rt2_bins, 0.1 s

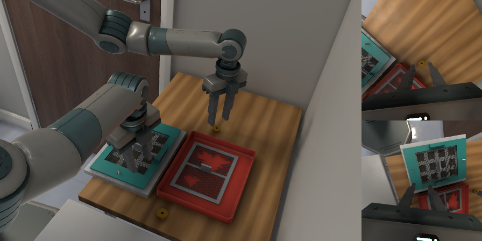R 534 146 843, 2 16 -99, 45 88 15, 43. L 694 418 815, 0 0 -100, 67 74 0, 45. Base. Camera 761 -407 1515, -17 73 -66, 96 27 6

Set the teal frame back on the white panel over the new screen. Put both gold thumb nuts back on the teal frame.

0 141 116 128 122 126 161 169 128 128 128 128 128 128 165 128 128 128
